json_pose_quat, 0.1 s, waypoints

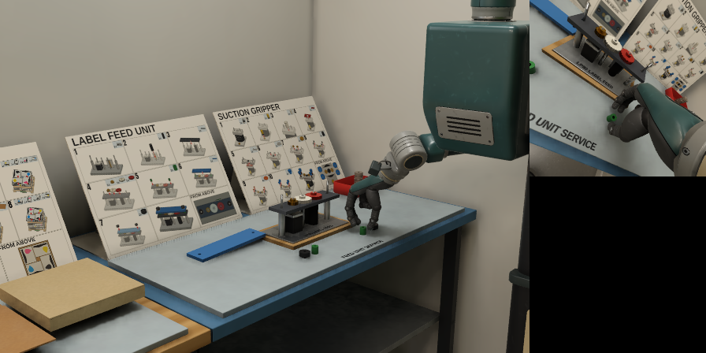R 426 -171 43, 1 0 -100, 100 -1 1, 28, tips 15 26 124, 24 69 125, 6 69 125, -10 40 66, -22 39 60. Base. Camera -529 1175 597, 67 -70 -26, -72 -69 0
{"arm": {"position": [0.426, -0.171, 0.043], "rotation": [0.004, 0.711, 0.703, 0.005], "gripper": 0.028, "thumb": [0.015, 0.026, 0.124], "index": [0.024, 0.069, 0.125], "middle": [0.006, 0.069, 0.125], "ring": [-0.010, 0.040, 0.066], "little": [-0.022, 0.039, 0.060]}, "base": [0.000, 0.000, 0.000]}

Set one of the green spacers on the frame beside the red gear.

{"arm": {"position": [0.426, -0.171, 0.042], "rotation": [0.003, 0.711, 0.703, 0.003], "gripper": 0.026, "thumb": [0.015, 0.025, 0.124], "index": [0.024, 0.067, 0.126], "middle": [0.006, 0.068, 0.125], "ring": [-0.010, 0.039, 0.066], "little": [-0.021, 0.039, 0.060]}, "base": [0.000, -0.001, 0.000]}
